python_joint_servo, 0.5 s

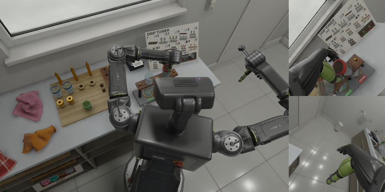R joints 112 61 -96 106 -113 104 -88, 489 -373 1134, -1 1 -100, 58 -82 -1, 96, tips 15 -12 123, 21 106 124, 4 106 125, -13 107 122, -28 104 102. L joints 101 24 -98 102 64 -94 101, 519 85 1047, -3 2 -100, -91 -42 2, 50, tips 15 -10 125, 24 -76 125, 7 -75 125, -10 -43 56, -22 -42 51. Torso joints 457. Base. Camera -262 68 1941, 51 10 -85, 23 -97 3
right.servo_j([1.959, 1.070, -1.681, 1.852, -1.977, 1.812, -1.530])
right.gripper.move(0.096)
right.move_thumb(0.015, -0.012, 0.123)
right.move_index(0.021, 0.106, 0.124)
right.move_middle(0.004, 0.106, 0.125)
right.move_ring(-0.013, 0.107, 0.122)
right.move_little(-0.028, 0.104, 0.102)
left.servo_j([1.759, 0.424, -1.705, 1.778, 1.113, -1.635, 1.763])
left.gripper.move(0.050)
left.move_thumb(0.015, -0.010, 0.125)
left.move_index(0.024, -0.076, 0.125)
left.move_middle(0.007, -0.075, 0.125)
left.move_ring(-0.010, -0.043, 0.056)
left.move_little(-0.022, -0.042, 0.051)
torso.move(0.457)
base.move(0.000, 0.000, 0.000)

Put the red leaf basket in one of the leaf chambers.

right.servo_j([1.959, 1.069, -1.681, 1.851, -1.977, 1.811, -1.530])
left.servo_j([1.743, 0.424, -1.713, 1.778, 1.097, -1.625, 1.770])
left.gripper.move(0.035)
left.move_thumb(0.016, -0.034, 0.122)
left.move_index(0.023, -0.065, 0.123)
left.move_middle(0.006, -0.063, 0.122)
